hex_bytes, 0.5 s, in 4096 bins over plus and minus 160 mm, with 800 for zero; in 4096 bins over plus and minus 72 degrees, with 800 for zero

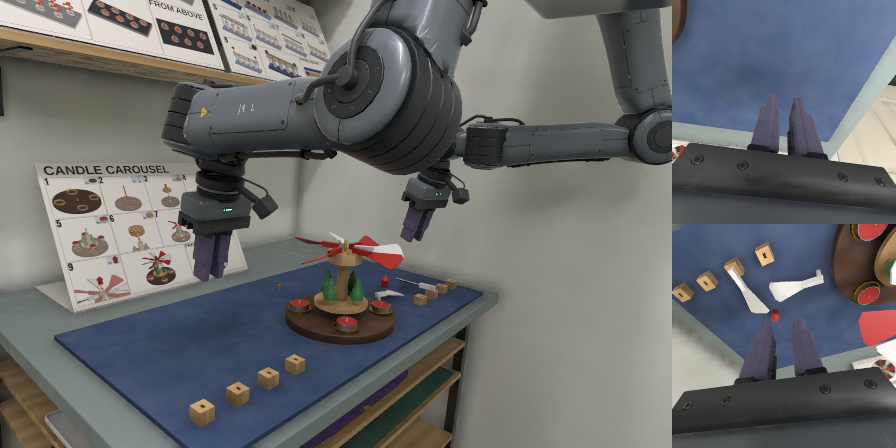R 180 192 927, -19 96 21, -76 -1 -64, 22. L -183 214 653, -13 98 11, -63 0 -77, 15. Base. Camera 1203, 1 19 98, 100 -7 0

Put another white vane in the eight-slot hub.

951507AB67B58176DBC4D800800800800800800D7E800800800
